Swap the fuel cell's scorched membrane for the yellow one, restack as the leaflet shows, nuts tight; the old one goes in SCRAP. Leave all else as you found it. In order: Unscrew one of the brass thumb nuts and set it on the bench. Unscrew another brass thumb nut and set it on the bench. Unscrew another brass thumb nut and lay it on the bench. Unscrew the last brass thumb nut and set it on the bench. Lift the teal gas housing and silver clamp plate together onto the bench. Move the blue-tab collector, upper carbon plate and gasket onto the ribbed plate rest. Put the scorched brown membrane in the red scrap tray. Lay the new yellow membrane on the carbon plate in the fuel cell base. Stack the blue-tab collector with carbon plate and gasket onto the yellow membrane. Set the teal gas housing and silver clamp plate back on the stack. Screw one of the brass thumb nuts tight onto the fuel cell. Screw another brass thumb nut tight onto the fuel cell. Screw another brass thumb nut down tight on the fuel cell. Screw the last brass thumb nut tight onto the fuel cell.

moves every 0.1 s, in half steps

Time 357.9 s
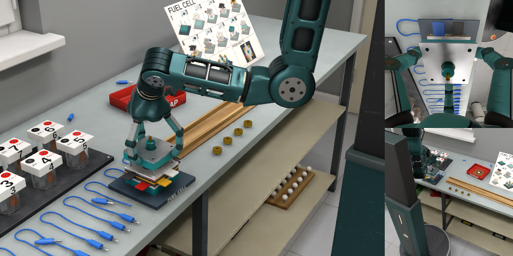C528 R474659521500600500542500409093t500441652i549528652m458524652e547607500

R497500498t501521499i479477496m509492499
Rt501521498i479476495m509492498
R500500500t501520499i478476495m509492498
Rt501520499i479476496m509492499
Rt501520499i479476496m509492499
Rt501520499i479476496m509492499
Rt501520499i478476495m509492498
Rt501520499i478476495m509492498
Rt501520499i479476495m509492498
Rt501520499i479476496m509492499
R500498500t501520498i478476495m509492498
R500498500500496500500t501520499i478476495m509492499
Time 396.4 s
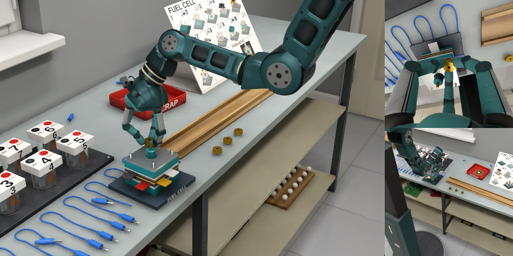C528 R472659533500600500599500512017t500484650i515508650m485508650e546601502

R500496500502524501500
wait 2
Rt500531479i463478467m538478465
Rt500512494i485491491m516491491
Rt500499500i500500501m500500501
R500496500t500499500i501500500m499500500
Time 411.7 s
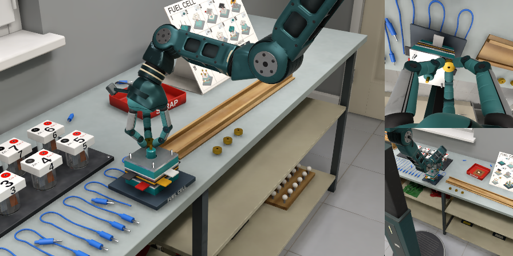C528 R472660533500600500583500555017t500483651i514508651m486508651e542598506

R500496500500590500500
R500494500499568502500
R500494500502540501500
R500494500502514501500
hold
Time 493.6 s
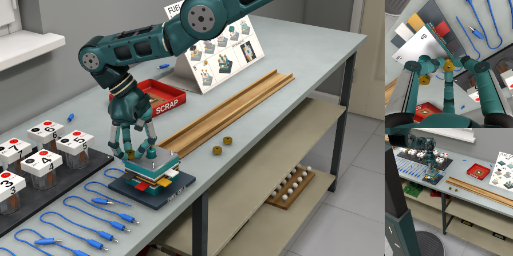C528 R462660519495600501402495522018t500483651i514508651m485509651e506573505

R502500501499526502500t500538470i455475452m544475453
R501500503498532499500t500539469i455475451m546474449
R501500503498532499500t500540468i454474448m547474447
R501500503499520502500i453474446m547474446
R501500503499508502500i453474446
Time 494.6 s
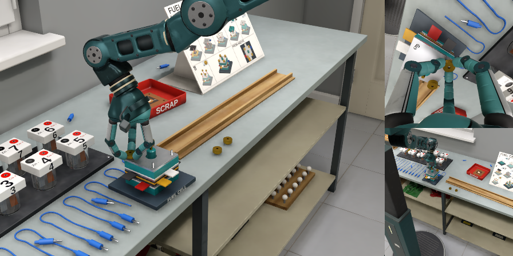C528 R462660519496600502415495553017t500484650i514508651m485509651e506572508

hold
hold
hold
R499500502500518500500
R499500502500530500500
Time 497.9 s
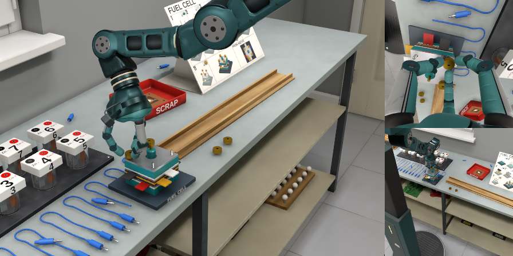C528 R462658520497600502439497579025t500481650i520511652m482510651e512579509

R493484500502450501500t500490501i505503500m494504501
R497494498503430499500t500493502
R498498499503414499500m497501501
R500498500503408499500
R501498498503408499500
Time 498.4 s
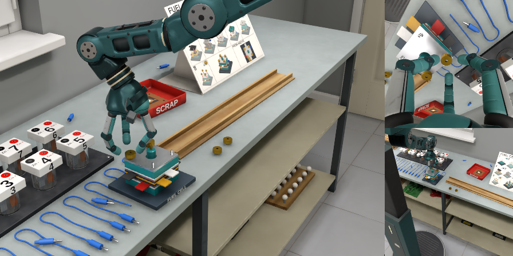C528 R461655520495600501403495524040t500471652i524514652m476514652e506574505

R501500498504406498500
R504500498504410498500
R504500498502424497500
R500496500501442498500
R485476509505466508500
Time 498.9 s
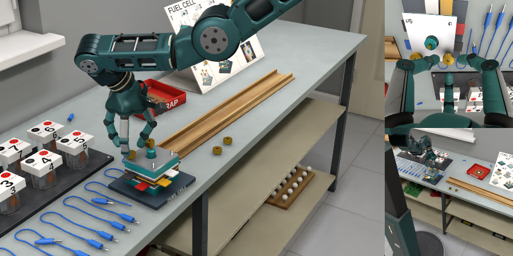C528 R462655520497600500411497455040t500471652i524514652m475514653e511582498

R478458520507484516500
R509466543505484510500
R548484567503476499500
R570494581503468495500
R572498585503466495500
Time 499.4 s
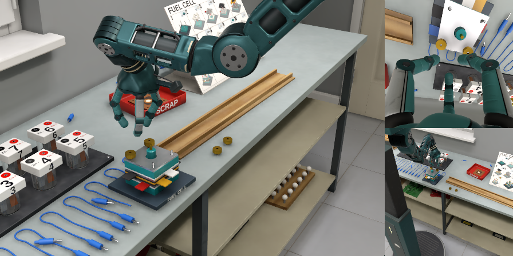C528 R467648533491600502427495432040t500471652i524514652m475514653e523592501

R573502583503466492500
R574502581501466491500
R574500579498464492500
R572500578499464494500
R570500581500466496500
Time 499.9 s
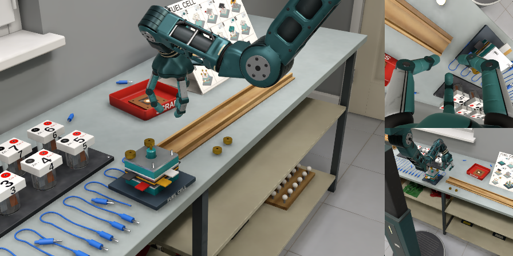C528 R488648556497600500453498412040t500471652i524514652m475514653e537599507

R567500582500466496500
R565500581499466497500
R562500578501466498500
R556500573501470498500
R546500559501476498500
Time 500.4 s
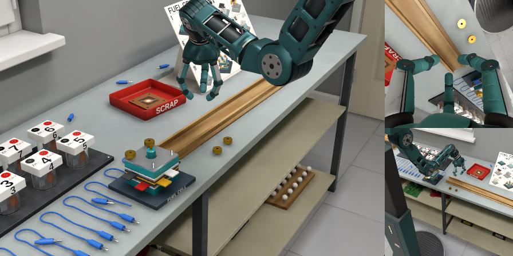C528 R505648578500600498482498402040t500471652i524514652m475514653e547601513

R526500535500486500500
hold
hold
R499500497503500499500
hold
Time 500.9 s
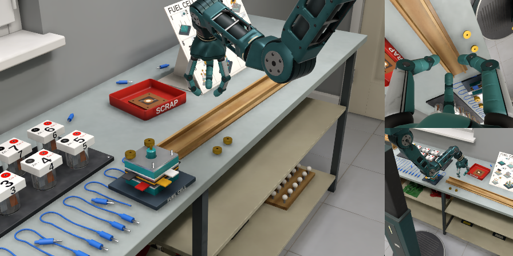C528 R509648582500600499489499401040t500471652i524514652m475514653e548601515

R500500500500500500500
B499500500
B490500500
B476500500
B464500500
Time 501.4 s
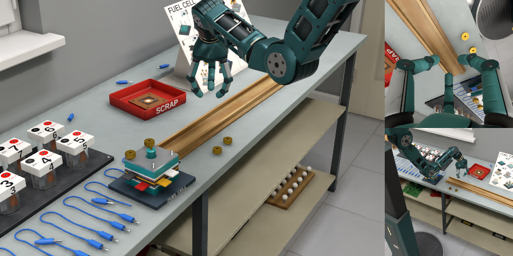C528 R511649580501600499489499401040t500471652i524514652m475514653e552601512

B461500500
B469500501
B485500501
hold
hold
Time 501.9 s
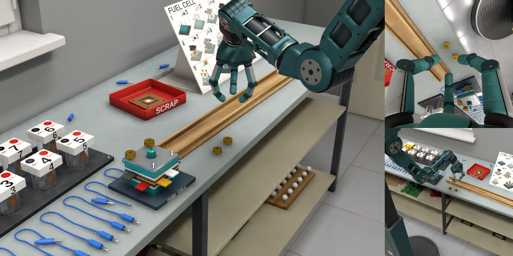C528 R524647570499600500489499401040t500471652i524514652m475514653e562601504

hold
hold
hold
hold
hold
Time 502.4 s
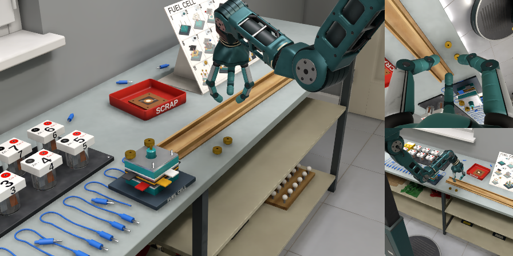C528 R523648571500600499489499401040t500471652i524514652m475514653e562601505

hold
hold
hold
hold
hold
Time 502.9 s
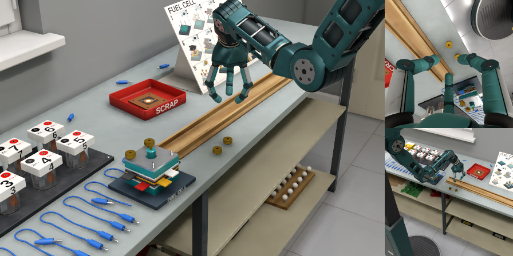C528 R522648572500600499489499401040t500471652i524514652m475514653e562601505

hold
hold
hold
hold
R501496498
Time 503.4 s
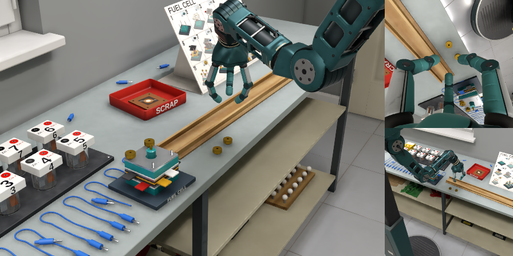C528 R522648572500600499489499401040t500471652i524514652m475514653e562601504

R501492498e500492500
R500490500e500488500
R499494502
hold
hold
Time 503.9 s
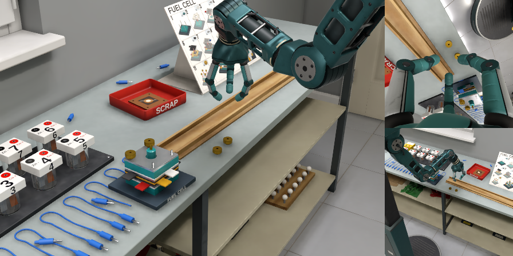C528 R522647572500600499489499401040t500471652i524514652m475514653e562599505

hold
R501520498500496500500
R500542500500492500500
R500564500500488500500
R499578502499486502500
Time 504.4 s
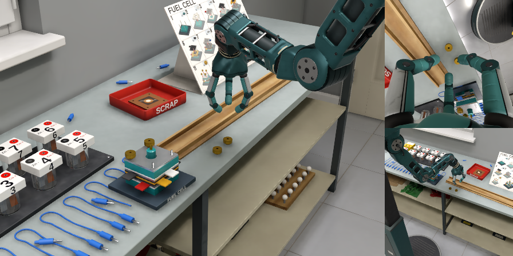C528 R522655572500600499494499400040t500471652i524514652m475514653e563600504

R500582500497486501500
R500578500499486502500
R500564500500488500500
R500544500500492500500
R500522500
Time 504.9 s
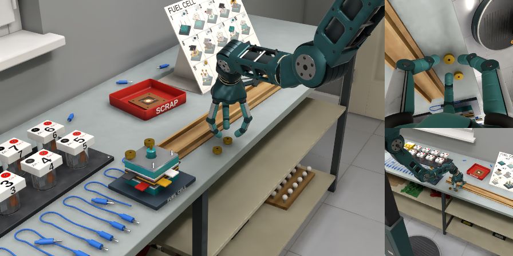C528 R522674572500600497506497400040t500471652i524514652m475514653e562599506

hold
R500500500
hold
R500502500
R500512500
R501522498
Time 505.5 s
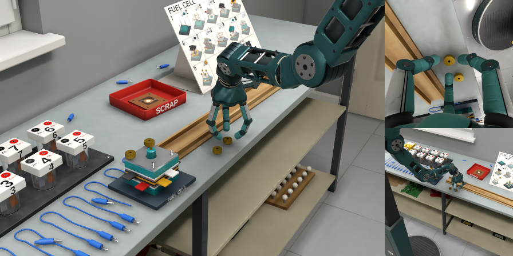C528 R522676572500600497506497400040t500471652i524514652m475514653e562599506

R501524498
R500520500
R499510502
hold
hold
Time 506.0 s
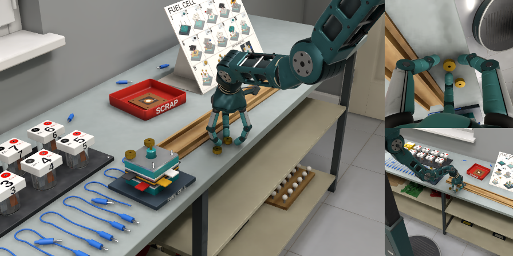C528 R522680572500600497506497400040t500471652i524514652m475514653e561598507

R501500498
Rt500502501i498499501m503498500
Rt500507501i494496501m508496500
Rt500511500i490494500m511494500
Rt500506498i493496497m507496497
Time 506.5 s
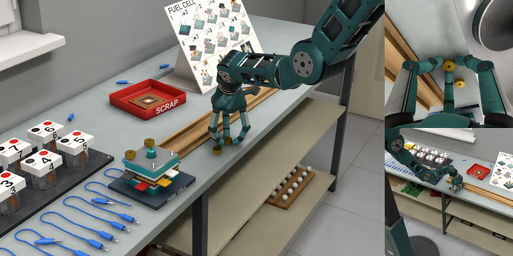C528 R522680572500600497506497400024t500480653i518510653m483510653e561598507

Rt500521489i474485484m525485484
Rt500506498i493496497m507496497
R500500500t500522489i473485483m527485483
Rt500536475i458476460m542476460
Rt500542465i453473446m547473445
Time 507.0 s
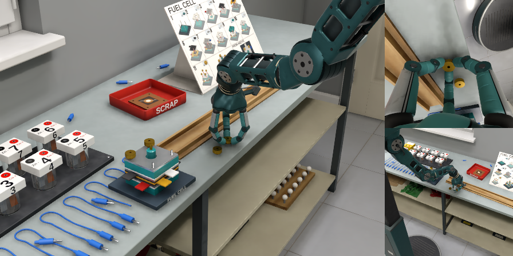C528 R522680571500600497506497400017t500483651i515508651m486508651e561598507

Rt500541466i454473447m546473446
hold
R500496500t500540468
R500478500
R500454500
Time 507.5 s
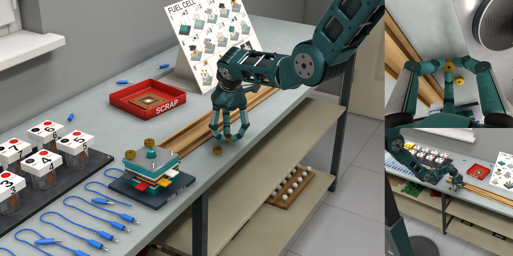C528 R522677572500600497506497400017t500484650i515508651m486508651e562599506

R500426500
R501406498
R498400496500498500500
R492408490500494500500
R476432471498484499500
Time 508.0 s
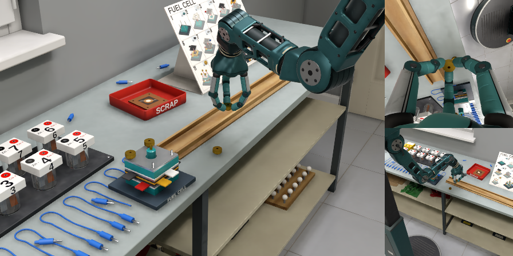C528 R522654571500600498508498400017t500484650i515508651m486508651e564601503

R461460450498476499500
R449480431500468500500
R442494419500462500500
R438500414498458499500
R437500416498458499500
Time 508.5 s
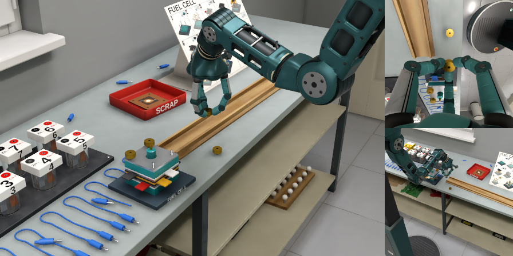C528 R506649549502600498543497410017t500484650i515508651m486508651e563603495

R436500418499460502500
R436500418499460502500
R437500416500460500500
R438500414499460502500
R437500416499460502500
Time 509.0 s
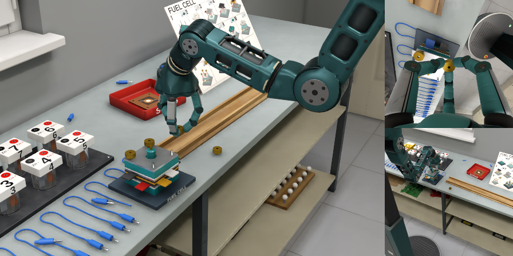C528 R490649528502600499571498430017t500484650i515508651m486508651e560603488

R437500416497460501500
R443504422498462499500
R450512433500466500500
R469526459499480502500
R489536484
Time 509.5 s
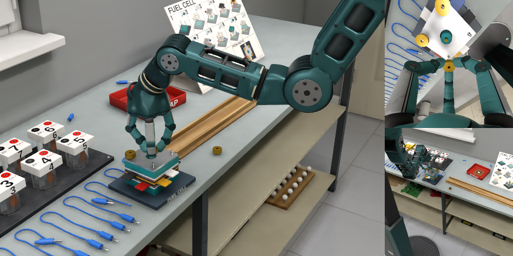C528 R476653509503600499589497455017t500484650i515508651m486508651e553601484

R499526497
R502508501499500502500
hold
hold
R502506501
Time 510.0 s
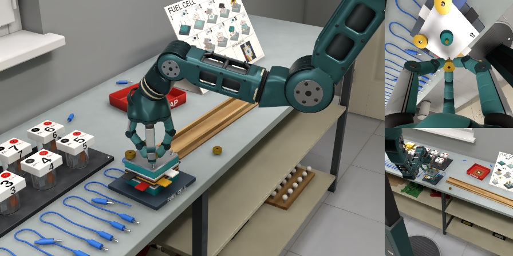C528 R476655509502600499589498455017t500484650i515508651m486508651e554602484

R502510501
R502512501
R500512500
R500512500
R500510500
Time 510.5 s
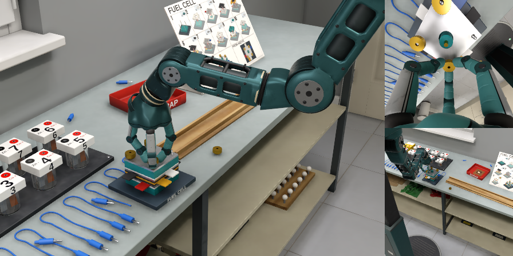C528 R476658509502600499589497455017t500484650i515508651m486508651e554602484

R500506500
hold
hold
R499500502500528500500t500536473i457476455m543475454
R499500502500558500500t500532478i461478464m540478463
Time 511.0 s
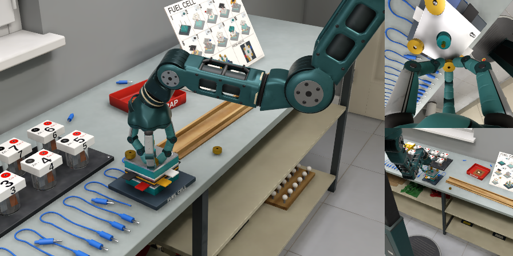C528 R476659509502600498582497443017t500484650i515508651m486508651e553602484

R500500500501584498500t500527483i465481472m535480471
R500500500501602498500t500522489i471484480m529484479
R500500500500610500500t500519491i475487484m525486483
R500500500500610500500t500517492i477488486m523487485
R499502502500610500500t500516492i478489487m522488487
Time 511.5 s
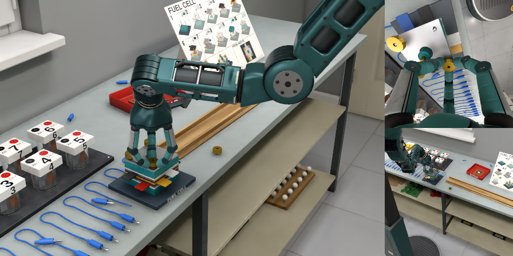C528 R476659509500600497499497400018t500482651i515509651m486508651e542596482

R499502502500610500500i480489488m521489487
R500502500499610502500t500515493i480490489m520489488
R500502500501612503500i481490489m519489488
R500502500500610504500t500514493i481490489
R500502500498610503500i482490489m519490489
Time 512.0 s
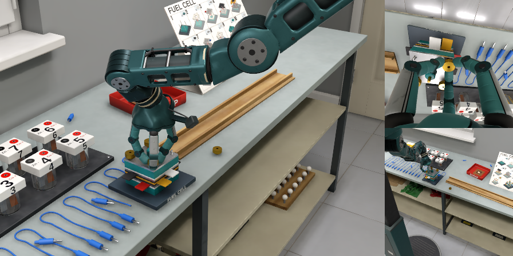C528 R476659509495600500413495451018t500482651i515509651m485508652e527583487

R500502500495612504500i482490490
R500502500495612504500t500514494i482491490m518490489
R500500500496610502500i482491490
R498502499496610502500i482491490
R497502501494610501500
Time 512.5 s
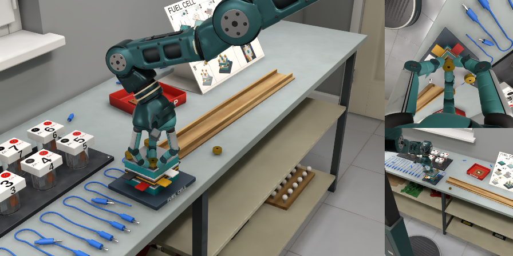C528 R476659509494600503410493542019t500482652i515509652m485509652e521573496

R497502501494610501500
R497502501496610500500
R497502501496612500500
R497502501497610501500
R497502501498610499500
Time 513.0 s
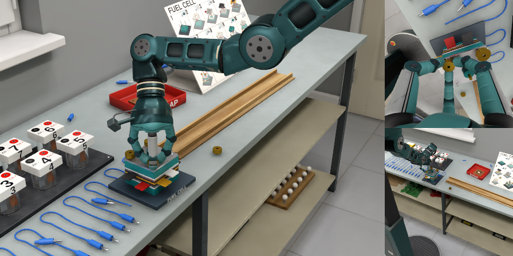C528 R476659509499600503492497600019t500482652i515509652m485509652e534586498

R497502501500610500500
R497502501500612500500
R497502501502612501500
R497502501502610501500
R499502502502610501500
